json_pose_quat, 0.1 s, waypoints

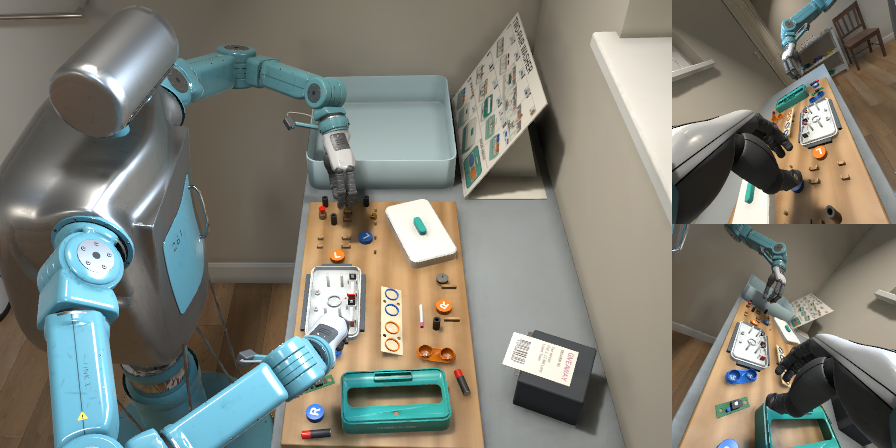R 420 -207 131, 0 24 -97, 43 88 22, 29, tips 15 25 124, 23 69 125, 6 69 125. L 422 196 131, 0 -25 -97, -42 88 -23, 30, tips 15 -24 124, 23 -69 125, 6 -69 125. Base. Camera 513 -891 1067, -7 73 -68, 100 5 -5
{"right": {"position": [0.420, -0.207, 0.131], "rotation": [0.026, -0.218, -0.968, -0.119], "gripper": 0.029, "thumb": [0.015, 0.025, 0.124], "index": [0.023, 0.069, 0.125], "middle": [0.006, 0.069, 0.125]}, "left": {"position": [0.422, 0.196, 0.131], "rotation": [0.027, 0.212, -0.969, 0.122], "gripper": 0.030, "thumb": [0.015, -0.024, 0.124], "index": [0.023, -0.069, 0.125], "middle": [0.006, -0.069, 0.125]}, "base": [0.000, 0.000, 0.000]}

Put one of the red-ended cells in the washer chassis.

{"right": {"position": [0.420, -0.210, 0.129], "rotation": [0.031, -0.266, -0.957, -0.115], "gripper": 0.023, "thumb": [0.015, 0.030, 0.124], "index": [0.023, 0.064, 0.125], "middle": [0.006, 0.064, 0.125]}, "left": {"rotation": [0.029, 0.218, -0.968, 0.122], "index": [0.024, -0.069, 0.125]}}
